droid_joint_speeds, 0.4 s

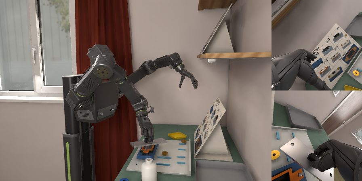R joints 133 17 -141 123 81 -68 139, 468 -142 119, 0 -2 -100, 74 -67 2, 11, tips 13 28 104, 20 51 105, 6 52 105, -8 36 47, -18 35 43. L joints 139 52 -119 95 96 -70 40, 559 270 343, 0 0 -100, -100 0 0, 81, tips 13 10 103, 18 -89 104, 3 -90 105, -11 -90 102, -24 -88 86. Torso joints 672. Base. Camera 939 -1207 527, -45 88 -13, 89 45 -2

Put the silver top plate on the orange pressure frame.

[-0.13, 0.20, 0.25, 0.28, -0.59, 0.15, -0.53, 1.00, 0.003, -0.001, 0.000, 0.000, 0.000, 0.000, 0.000, 0.000, 0.000, 0.000, 0.000, 0.000, 0.000, 0.000, 0.000, 0.00, 0.00, 0.00, 0.00, 0.00, 0.00, 0.00, 0.00, 0.000, 0.000, 0.000, 0.000, 0.000, 0.000, 0.000, 0.000, 0.000, 0.000, 0.000, 0.000, 0.000, 0.000, 0.000, 0.000, 0.000, 0.000, 0.000]
